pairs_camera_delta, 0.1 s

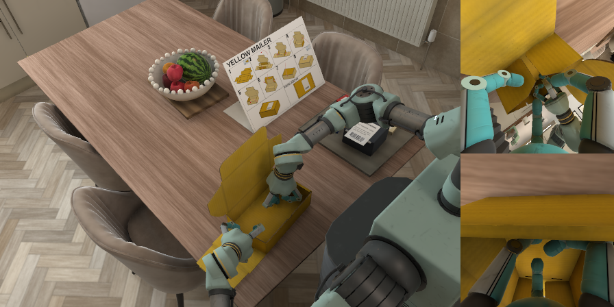R 157 159 1319, -4 66 75, 27 73 -62, 10, tips 0 1 145, 17 10 108, -16 9 108. L 52 238 1193, 33 -16 93, -85 -48 21, 48, tips 0 32 133, 28 -16 132, -28 -16 133. Base. Camera 1127, -9 -65 -75

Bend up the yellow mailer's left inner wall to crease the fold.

R: position x=+4 y=+11 z=+12 rotation rx=-0.1 ry=+0.4 rz=-0.2 grip=+16 thumb thumb_x=+0 thumb_y=-27 thumb_z=+11 index index_x=+0 index_y=+0 index_z=+0 middle middle_x=+0 middle_y=+0 middle_z=+0 | L: position x=-16 y=+8 z=-16 rotation rx=-2.2 ry=-0.5 rz=-2.6 grip=+1 thumb thumb_x=+0 thumb_y=+0 thumb_z=+0 index index_x=+0 index_y=-1 index_z=+0 middle middle_x=+0 middle_y=+0 middle_z=-1 | base forward=+0 left=+0 turn_left=+0.0
